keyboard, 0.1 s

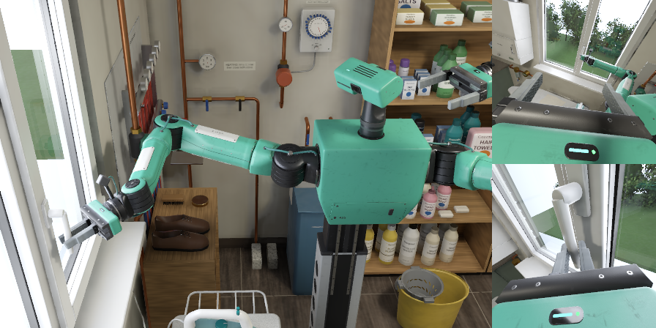R -432 834 999, -72 16 -67, -68 2 74, 18. L 460 521 1172, -93 19 -31, -32 -2 95, 110. Camera 2320, 0 52 85, 100 0 0

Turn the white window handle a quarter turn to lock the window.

R> x17 L> w1
